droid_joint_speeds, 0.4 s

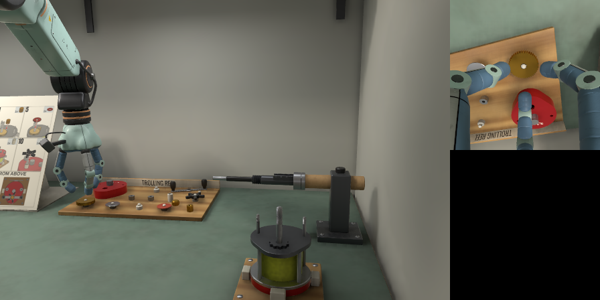R joints -29 54 59 -5 59 -33, 553 322 60, 1 0 -100, 44 90 1, 41, tips 0 -28 147, 25 14 147, -25 14 147. Torso joints 248. Base. Camera -31 -373 309, 86 47 -20, 47 -88 -3

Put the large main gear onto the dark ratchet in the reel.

[0.02, 0.06, 0.04, 0.02, -0.10, 0.01, 0.67, 0.000, -0.004, 0.000, 0.004, 0.002, 0.000, -0.004, 0.002, 0.000, 0.000, 0.000, 0.000, 0.000]
